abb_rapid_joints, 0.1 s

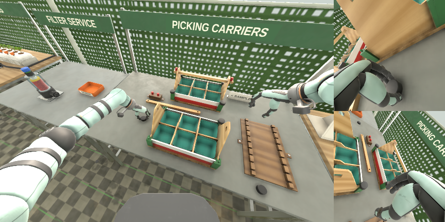R joints 89 110 -87 123 106 -48 28, 437 -360 242, 0 0 -100, 94 35 0, 45, tips 12 10 105, 18 68 106, 3 68 106. L joints 58 36 -47 60 113 -75 -41, 573 143 15, 0 0 -100, -17 99 1, 28, tips 13 -18 104, 18 -59 105, 3 -59 106. Torso joints 254. Base. Head 0 42. Camera 136 -1 578, 66 0 -75, 0 -100 0
T_ROB_R: MoveAbsJ [89.4,109.9,-86.7,123.4,105.7,-48.4,28.4], vmax, fine, tool0;
T_ROB_R: g_MoveTo 44.8;
T_ROB_R: Set_thumb [12.3,10.4,104.5];
T_ROB_R: Set_index [18.1,67.7,105.7];
T_ROB_R: Set_middle [3.0,67.8,105.6];
T_ROB_L: MoveAbsJ [57.5,35.6,-46.8,60.1,112.9,-75.3,-40.5], vmax, fine, tool0;
T_ROB_L: g_MoveTo 28.5;
T_ROB_L: Set_thumb [12.7,-17.8,104.2];
T_ROB_L: Set_index [18.1,-59.0,105.4];
T_ROB_L: Set_middle [3.1,-58.8,105.8];
Set_torso [254.0];
Set_base [0.0,0.0,0.0];
Set_head [-0.1,42.0];

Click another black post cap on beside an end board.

T_ROB_R: g_MoveTo 44.7;
T_ROB_R: Set_thumb [12.3,10.5,104.5];
T_ROB_R: Set_middle [3.0,67.4,105.5];
T_ROB_L: g_MoveTo 13.5;
T_ROB_L: Set_thumb [12.8,-24.3,102.9];
T_ROB_L: Set_index [18.0,-54.8,104.7];
T_ROB_L: Set_middle [4.0,-55.4,104.8];
